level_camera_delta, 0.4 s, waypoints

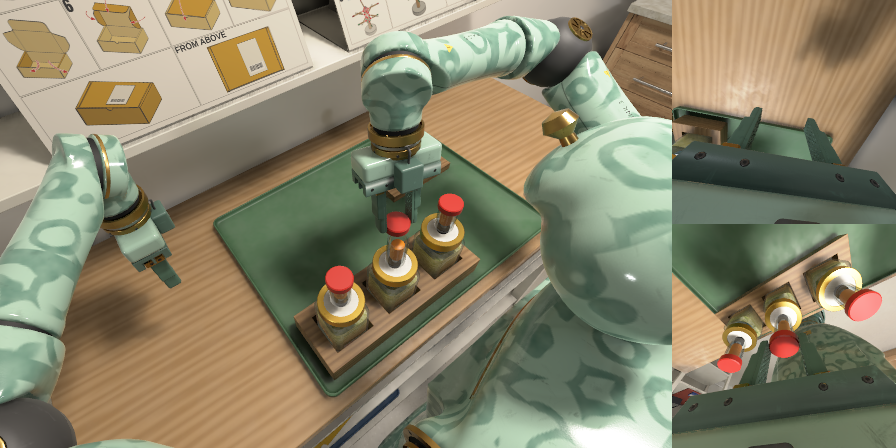R 74 423 336, 8 98 -21, 93 0 36, 39. L -295 482 300, -1 100 -1, -59 0 81, 60. Base. Camera 662, -3 79 61, 100 4 0

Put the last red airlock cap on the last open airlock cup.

R499512498478500491461 L500500500
